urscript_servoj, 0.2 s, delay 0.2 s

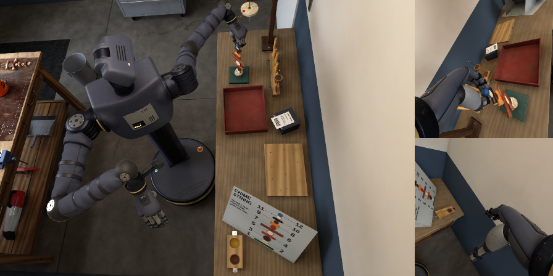R joints 93 31 -67 116 -115 105 -104, 496 -75 1363, 0 0 -100, 100 0 0, 96, tips 15 -12 123, 21 106 124, 4 106 125, -13 107 122, -28 104 102. L joints -56 17 114 60 82 -101 -90, -228 630 1094, 0 0 -100, -95 -30 0, 14, tips 17 -32 124, 23 -61 124, 6 -62 125, -10 -43 56, -22 -41 51. Torso joints 923. Camera 783 125 2424, -39 7 -92, 43 90 -12
servoj([1.6190, 0.5356, -1.1740, 2.0207, -2.0108, 1.8334, -1.8186]) # right
rq_move(0) # right
set_thumb([0.015, -0.012, 0.123]) # right
set_index([0.021, 0.106, 0.124]) # right
set_middle([0.004, 0.106, 0.125]) # right
set_ring([-0.013, 0.107, 0.122]) # right
set_little([-0.028, 0.104, 0.102]) # right
servoj([-0.9809, 0.2910, 1.9858, 1.0437, 1.4377, -1.7601, -1.5756]) # left
rq_move(217) # left
set_thumb([0.017, -0.032, 0.124]) # left
set_index([0.023, -0.061, 0.124]) # left
set_middle([0.006, -0.062, 0.125]) # left
set_ring([-0.010, -0.043, 0.056]) # left
set_little([-0.022, -0.041, 0.051]) # left
set_torso([0.923])

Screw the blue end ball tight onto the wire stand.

servoj([1.6197, 0.5346, -1.1744, 2.0205, -2.0109, 1.8342, -1.8181]) # right
servoj([-1.0001, 0.3227, 1.9692, 0.9913, 1.4473, -1.7906, -1.6595]) # left
rq_move(199) # left
set_thumb([0.018, -0.028, 0.124]) # left
set_index([0.024, -0.065, 0.125]) # left
set_middle([0.006, -0.065, 0.125]) # left
set_ring([-0.010, -0.042, 0.056]) # left
set_little([-0.021, -0.041, 0.051]) # left
